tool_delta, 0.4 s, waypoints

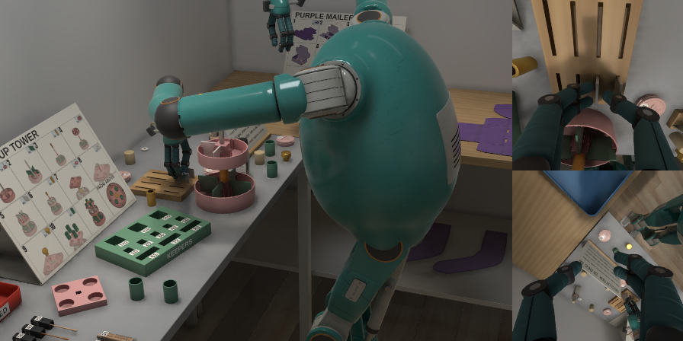R 47 607 2167, 1 100 0, 42 -1 -91, 46, tips 0 -32 145, 12 31 147, -12 31 147. L -234 865 1853, 6 100 -4, 38 1 93, 12, tips 0 15 145, 12 -14 147, -12 -14 146. Base. Camera 914, -2 42 91, 100 4 0

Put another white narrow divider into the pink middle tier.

R500500500500500500501t500500500i500500500m500500500 L500500503500500500501t500500500i500500500m500501500 B500500500
